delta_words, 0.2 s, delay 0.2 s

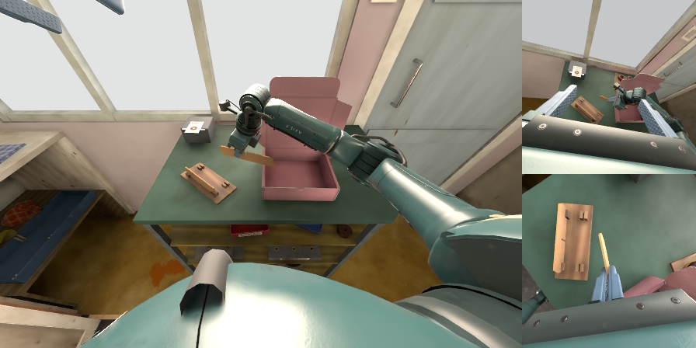R -76 366 457, -31 92 24, 39 -11 91, 2. L -233 13 302, 28 53 80, 96 -18 -22, 110. Base. Head -13 46. Camera 476, 0 72 70, 100 0 0

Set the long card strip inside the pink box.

R right 97 down 2 near 13 tipnear 3 ccw 13 tipleft 1 close 1 L right 0 tipaway 0 B500500500
